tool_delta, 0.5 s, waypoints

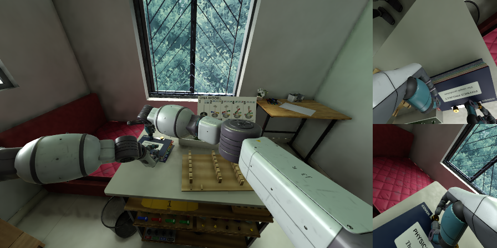R -233 520 672, 2 100 0, -18 0 98, 8, tips 24 38 133, 26 79 135, 9 54 84. L -168 496 523, 25 25 94, -19 -94 30, 0, tips 22 -43 153, 24 -72 154, 9 -54 93. Base. Head 0 32. Camera 573, 0 53 85, 100 0 0

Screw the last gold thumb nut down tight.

R501503501499502438492t501509497i502491496m500500506 L503493501500500500509t500500500i498482503m500500500 B500500500 E500501
